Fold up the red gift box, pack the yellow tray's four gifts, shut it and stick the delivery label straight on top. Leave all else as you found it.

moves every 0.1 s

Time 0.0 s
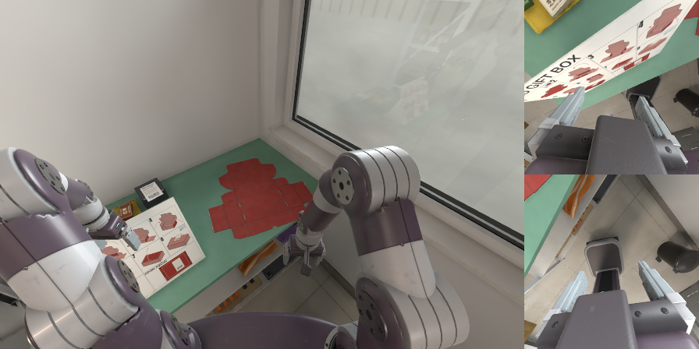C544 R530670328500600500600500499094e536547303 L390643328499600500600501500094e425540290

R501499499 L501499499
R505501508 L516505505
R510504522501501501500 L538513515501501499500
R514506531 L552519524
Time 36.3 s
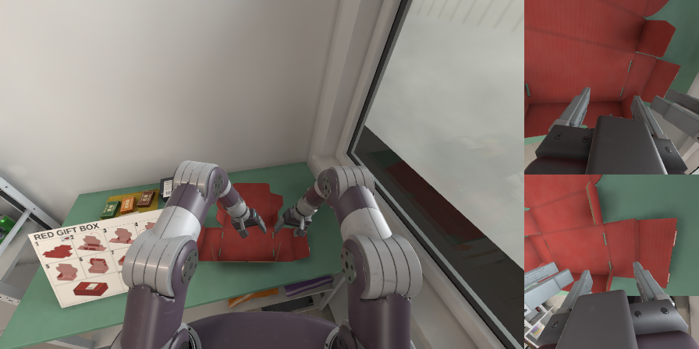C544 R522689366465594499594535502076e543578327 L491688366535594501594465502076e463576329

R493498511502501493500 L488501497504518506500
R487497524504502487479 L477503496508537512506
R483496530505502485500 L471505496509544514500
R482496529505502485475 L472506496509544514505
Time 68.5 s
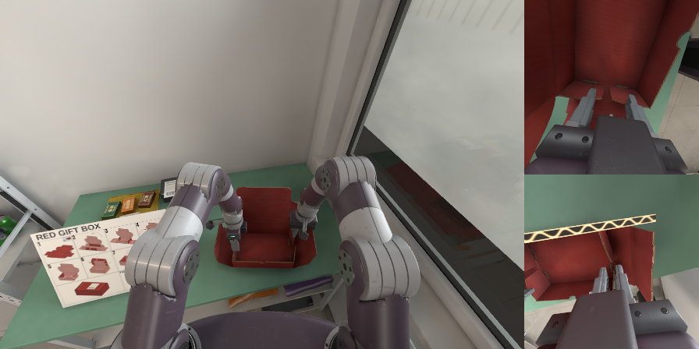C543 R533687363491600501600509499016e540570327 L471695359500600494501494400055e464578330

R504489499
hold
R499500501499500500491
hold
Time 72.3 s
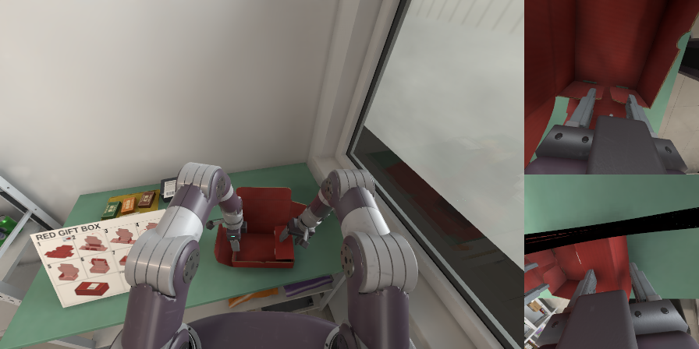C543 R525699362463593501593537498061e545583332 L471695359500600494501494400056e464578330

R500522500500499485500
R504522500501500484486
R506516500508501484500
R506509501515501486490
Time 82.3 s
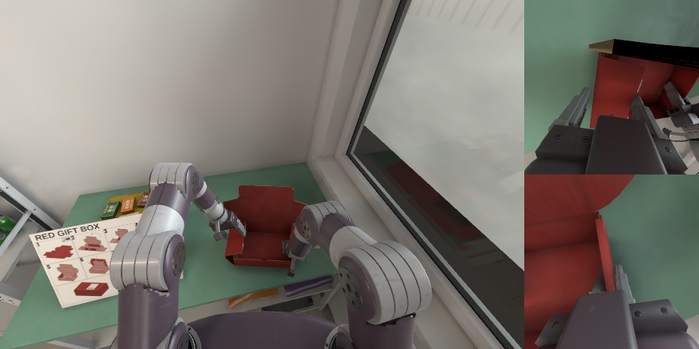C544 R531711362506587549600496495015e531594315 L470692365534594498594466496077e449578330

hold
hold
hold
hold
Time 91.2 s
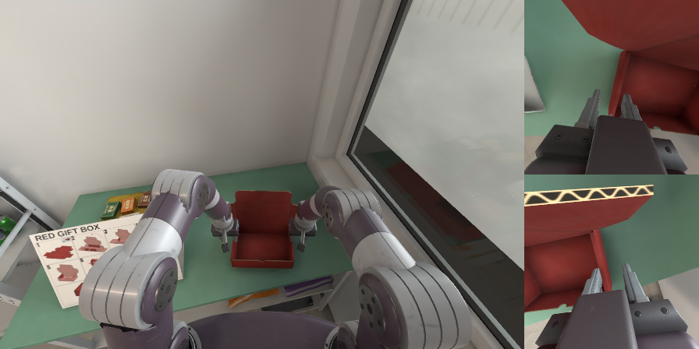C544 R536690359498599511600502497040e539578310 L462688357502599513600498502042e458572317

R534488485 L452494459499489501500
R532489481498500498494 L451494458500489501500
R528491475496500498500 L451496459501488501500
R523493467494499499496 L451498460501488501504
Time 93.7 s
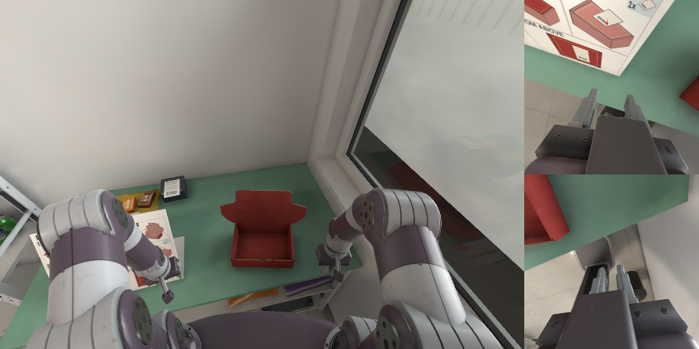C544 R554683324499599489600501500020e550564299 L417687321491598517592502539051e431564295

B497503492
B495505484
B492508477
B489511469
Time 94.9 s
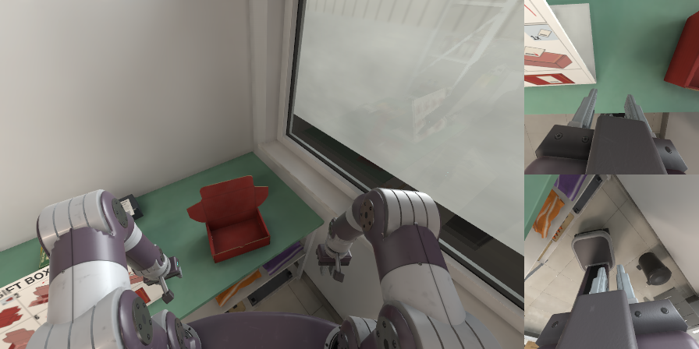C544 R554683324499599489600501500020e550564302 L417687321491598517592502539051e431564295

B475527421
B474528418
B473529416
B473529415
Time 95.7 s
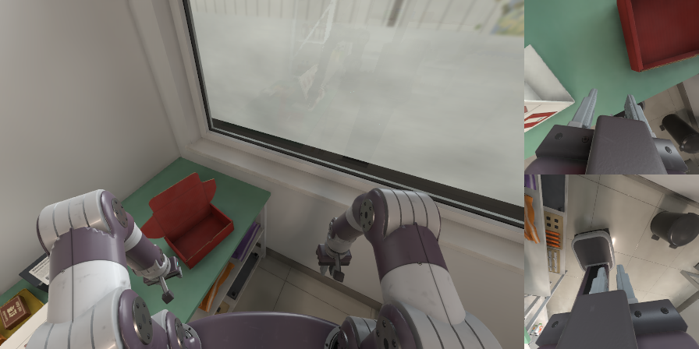C543 R554683324499599489600501500020e550564303 L417687321491598517592502539051e431564295

B475527422
B476526425
B477525429
B479523434
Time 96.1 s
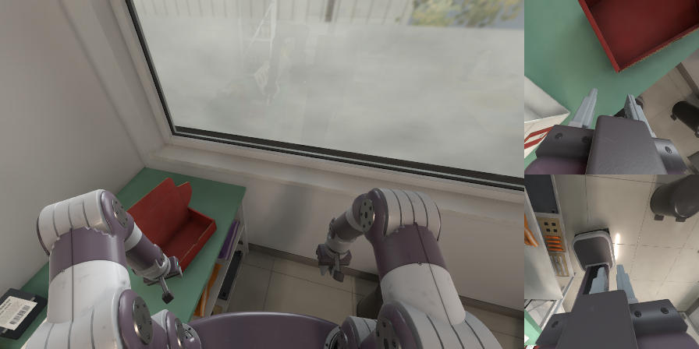C543 R554683324499599489600501500020e550564299 L417687321491598517592502539051e431564296

B480521439
B482518444
B484516450
B486514457
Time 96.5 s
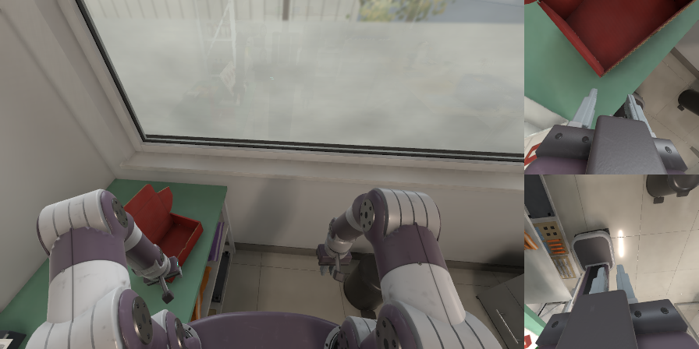C543 R554683324499599489600501500020e550564300 L417687322491598517592502539051e431564296

B488512464
B490510471
B493507479
B496504487
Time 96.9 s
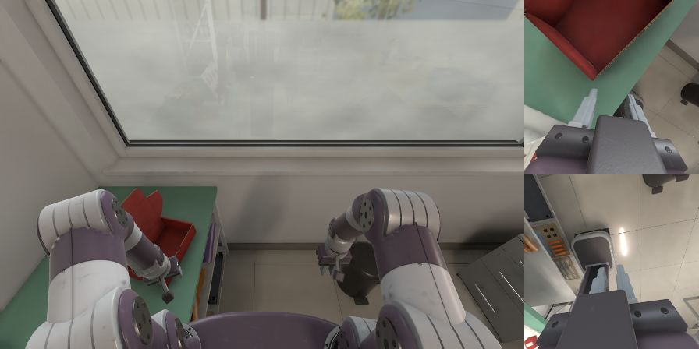C543 R554683324499599489600501500020e550564300 L418687322491598517592502539051e432564296

B498502494
hold
hold
hold
hold
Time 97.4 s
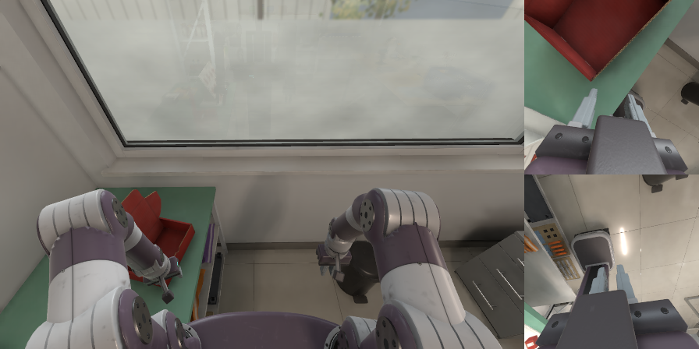C544 R554684324499599489600501500020e550564299 L417687321491598517592502539051e431564295

L495496496498499499500
L489493492496498497500
L487492491495498497500
L486493491494498497500
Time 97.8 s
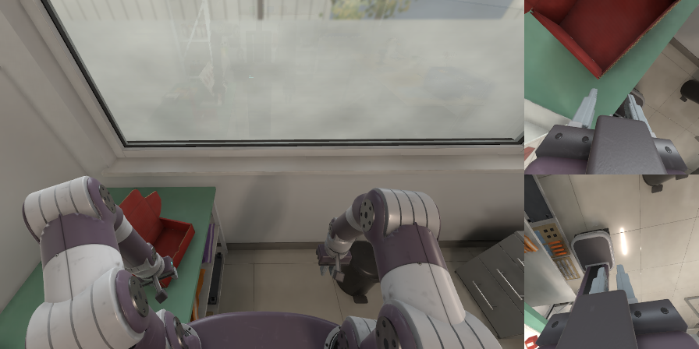C544 R554684324499599489600501500020e550564299 L414685319493599513592501540051e425560300

L486492491494497497500
L487492491494497497500
L487492491495498497500
L486492491495498498500
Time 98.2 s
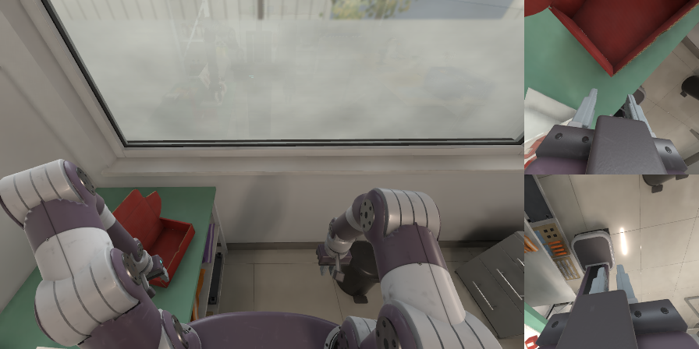C544 R554684324499599489600501500020e550564299 L408681315498600504590500544051e415556305

L487493491496497499500
L488494491498497498500
L488493492499498498500
L488493492499498497500
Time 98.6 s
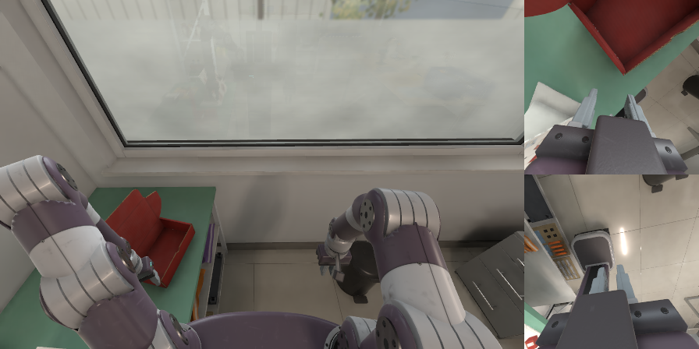C544 R554684324499599489600501500020e550564299 L403679311499600500588501547051e411554303

L488493492499498497500
L488494492499498498500
L489494491498498499500
L482492487499496500503
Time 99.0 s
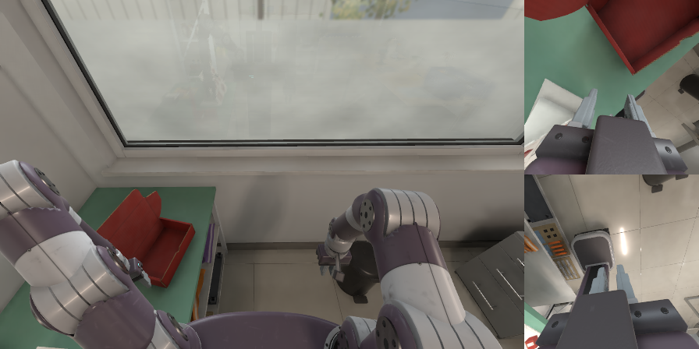C544 R554683324499599489600501500020e550564299 L397677308503600498587498550051e408552298

L468488478502494503500
L456485470504492506500
L451484467504490508500
L450485467503490509504
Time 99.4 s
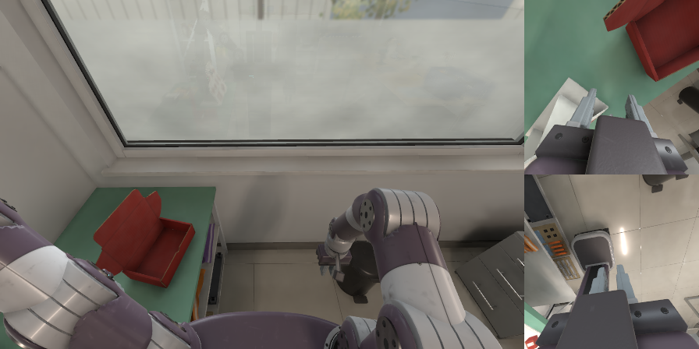C544 R554683324499599489600501500020e550564299 L383672299498600502582500558054e404549285

L451485467503491511500
L451485467502490512500
L451484467501490512500
L451483466501490510504
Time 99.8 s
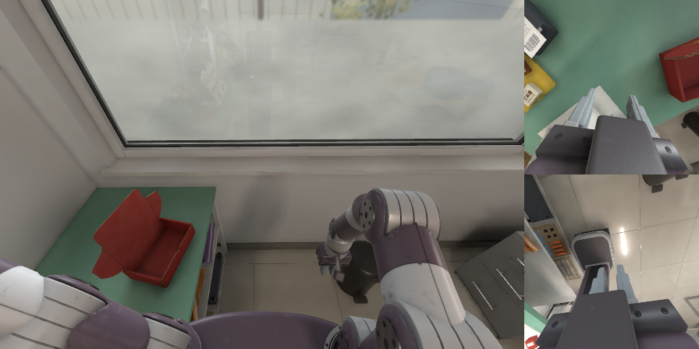C544 R554683324499599489600501500020e550564299 L359665284481598505570510570058e401547273

L451484465500490508500
L452490464500490506500
L456498463500489504500
L459507461500489503503
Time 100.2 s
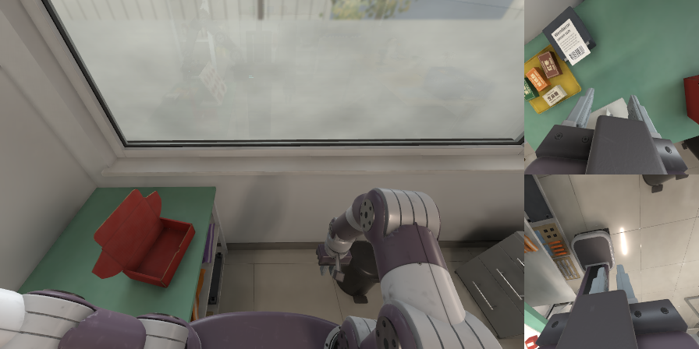C544 R554683324499599489600501500020e550564299 L341661271473596503560514579062e396551265

L461515458499488504500
L463521457500488504503
L464525457500488504500
L465526456500488504500
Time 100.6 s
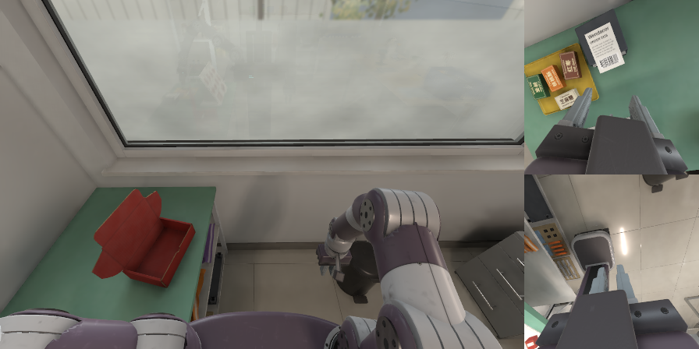C544 R554683324499599489600501500020e551564299 L323669251469595498543516589068e386563256

L465527456500488504500
L465527456500488505505
L466528456500488505500
L467527457500488505500
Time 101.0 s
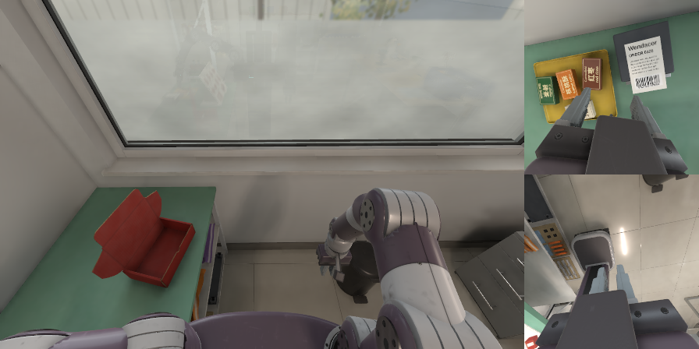C543 R554683324499599489600501500020e551564300 L308681233466594493526516595073e378581246

L468526460501489504500
L474520468501491504504
L485511481500495503500
L494504492499497502500
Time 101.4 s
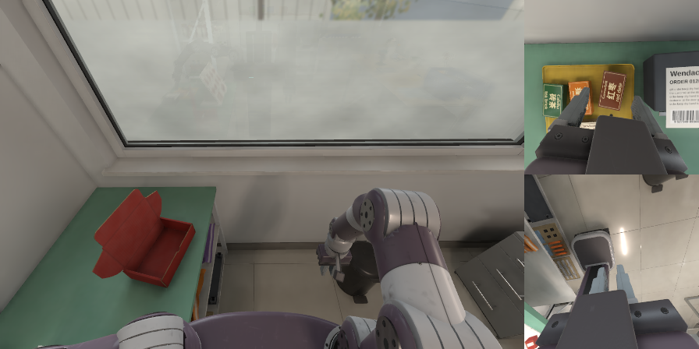C543 R555683325499599489600501500020e551564300 L297690219464593491513515598077e375600240

hold
hold
hold
hold
hold
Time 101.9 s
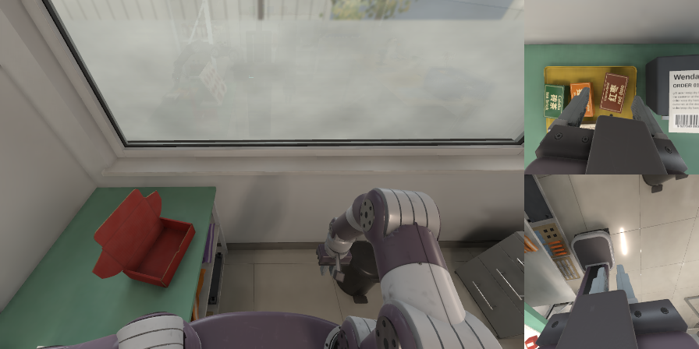C543 R555683325499599489600501500020e551564300 L296690218463592489512516598077e375601240

hold
L501498501
hold
L501498500
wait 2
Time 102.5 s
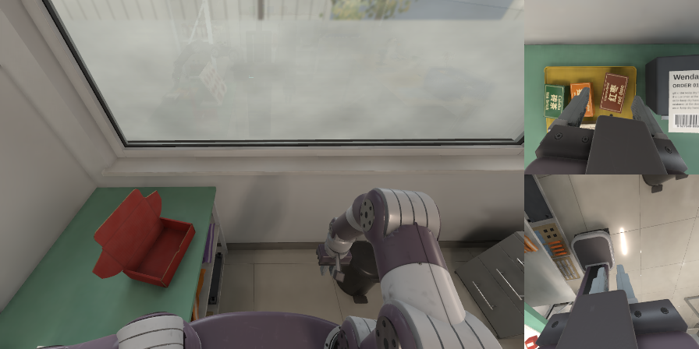C543 R555683325499599489600501500020e551564300 L296690218463592489512516598077e375601240

L501513499502501501500
L500528498504502501500
L500532498503502501500
L500528499
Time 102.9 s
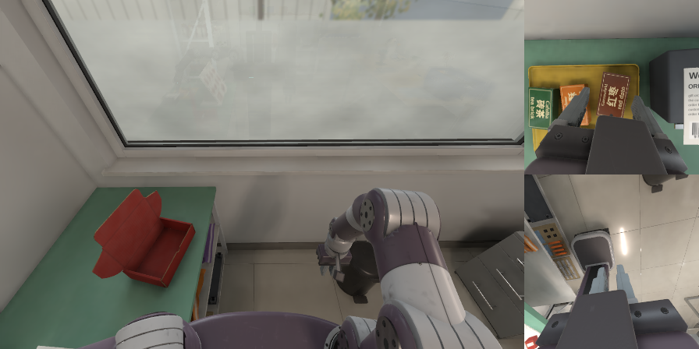C543 R555683325499599489600501500020e551564300 L296701218462592494514513598077e375610238

L501525500501500501500
L502521501
L501512500
hold
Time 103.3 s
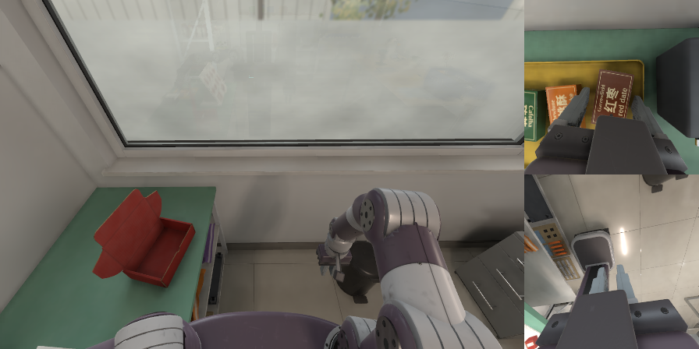C543 R555683324499599489600501500020e551564300 L296708218462592494514512598077e375620238

L501499500
hold
hold
L501499501500500500493
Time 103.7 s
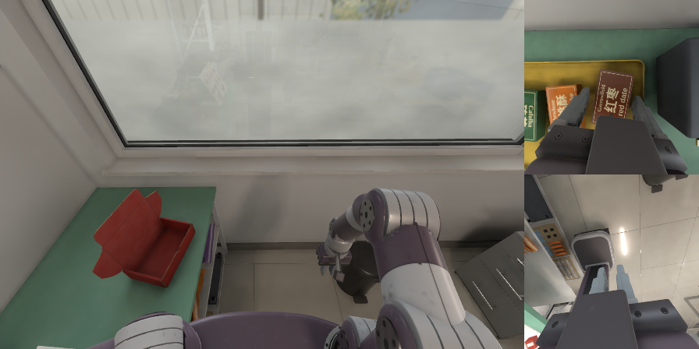C543 R555683325499599489600501500020e551564300 L296708218461592494514512598077e375620238

hold
L501499500
L501499500500500500493
hold
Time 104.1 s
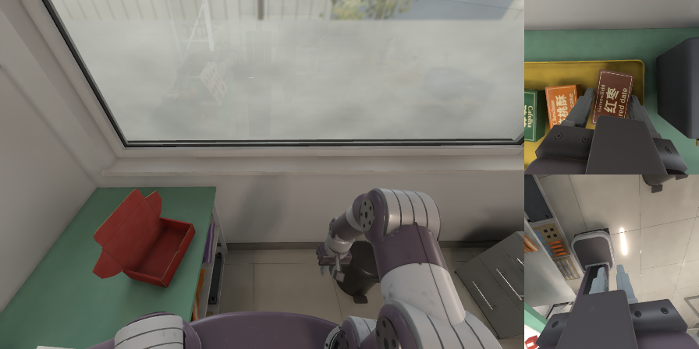C543 R555683325499599489600501500020e551564300 L296709218462592494514512598063e375621238

L501498500500500500493
L501498500
L501498500500500500493
hold
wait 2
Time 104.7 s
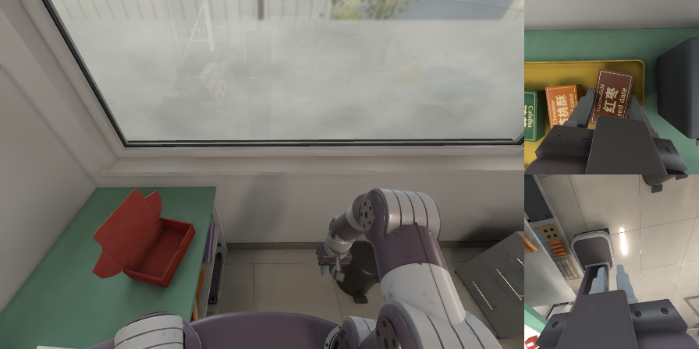C543 R555683325499599489600501500020e551564300 L296708218462592494514512598059e375621238

hold
L501479500
L501460500
L501451500
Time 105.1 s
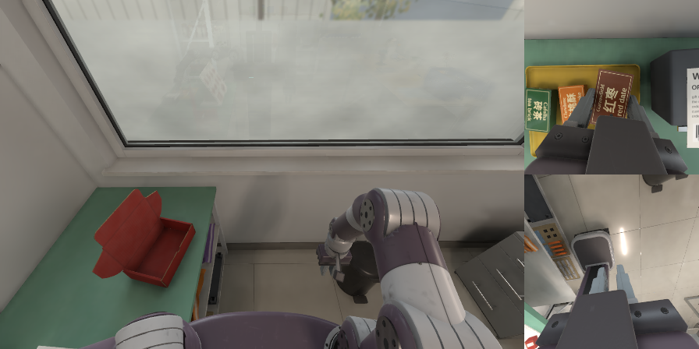C543 R555683325499599489600501500020e551564300 L296698218461592494514512598059e375611238

L503453503500501500500
L511459514499505500500
L522467526498509499500
L533475539496513498500
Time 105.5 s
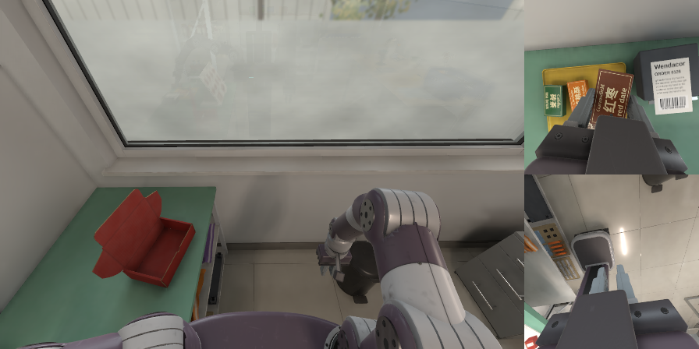C543 R555683325499599489600501500020e551564300 L302683225460592496523514596059e377590241

L540479548495515497500
L544481551494516496500
L544482552494516496500
L543483552495517494500
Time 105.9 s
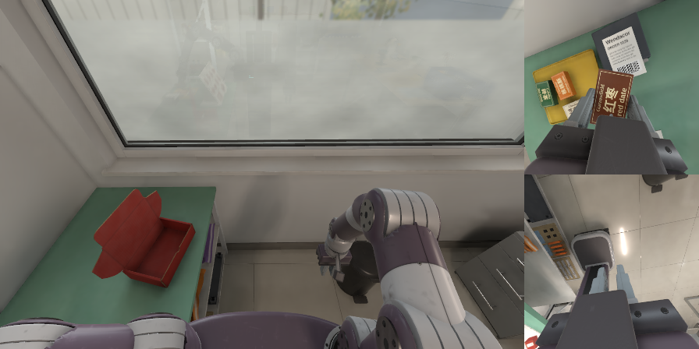C544 R554683324499599489600501500020e551564299 L319675246463593496545522587059e382570252

L543483551497518493500
L544483551498519492500
L545484552498519492500
L544484551499519493500
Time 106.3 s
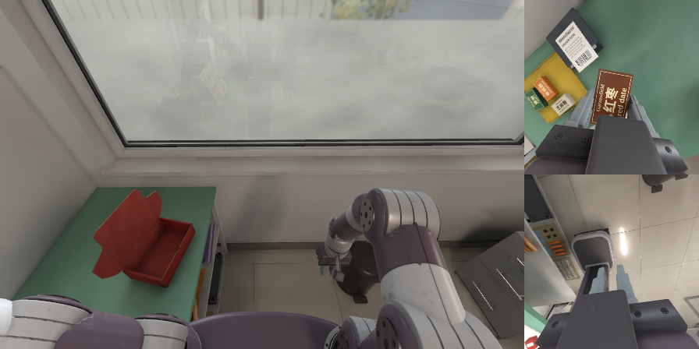C544 R554683324499599489600501500020e551564299 L337668268472596501568520571059e391557264

L544484551499520495500
L544485551499520497500
L544485551499519498500
L545485551500519497500
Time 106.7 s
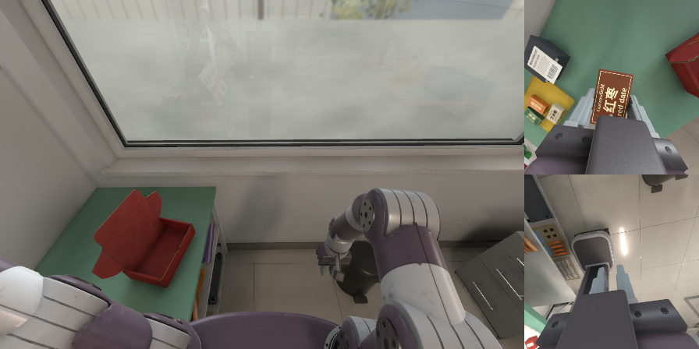C544 R554683324499599489600501500020e550564299 L355662289476597506585518549059e401548274

L545485550500519496500
L544487551500519497500
L542490551501519499500
L536497552501518499500
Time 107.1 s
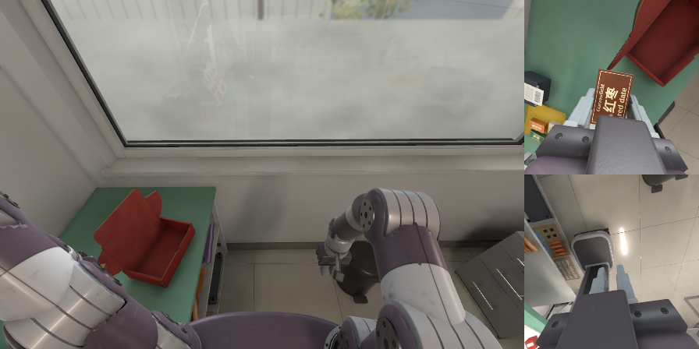C544 R554683324499599489600501500020e550564299 L371658308480597510595517527059e413543284

L529505554501516499500
L522515557502514499500
L517523558502513499500
L513528558503513498500
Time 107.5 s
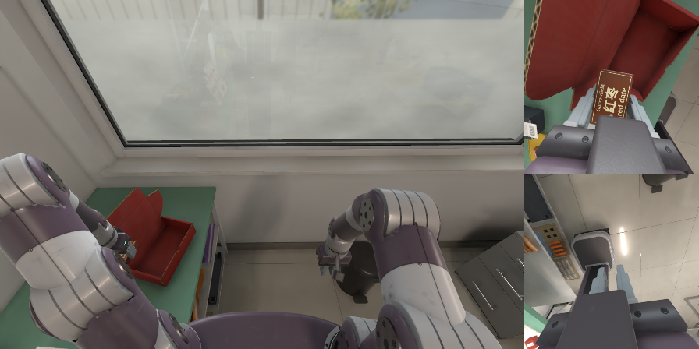C544 R554683324499599489600501500020e550564299 L381665335485598515599515504059e414549298

L512529557505513497500
L511528552508512497500
L510527547511512497500
L509526545512511497500
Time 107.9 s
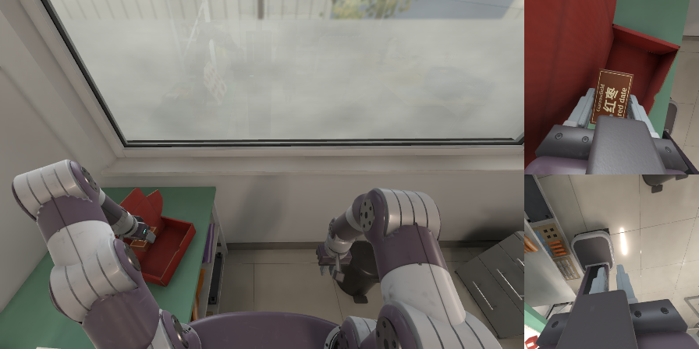C544 R554684324499599489600501500020e550564299 L385677354492596526599511490059e411562311

L508526548511511497500
Re500500500 L508522542509510497500e495532519
L505512526506506498500
L502503512
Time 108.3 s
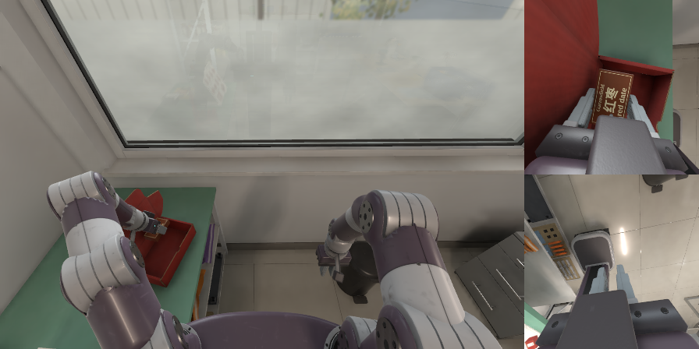C544 R554685324499599489600501500020e551565298 L387687371500593538597509478059e409576318

hold
hold
L501499499
hold
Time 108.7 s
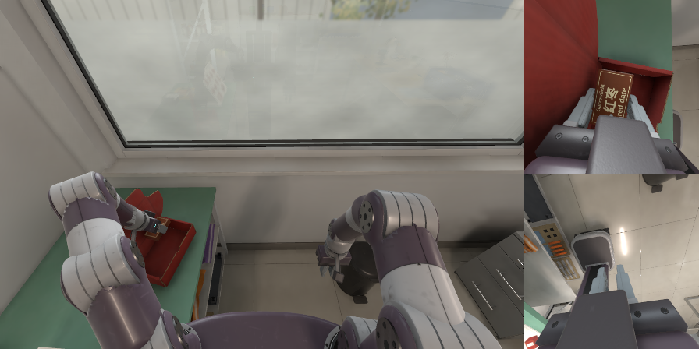C544 R554684324499599489600501500020e550565299 L387687371500592538597509478059e409576318

Re499502497 L501503499501501501500
L502511499501501503500
L503518498501501504500
L502520499501501505500
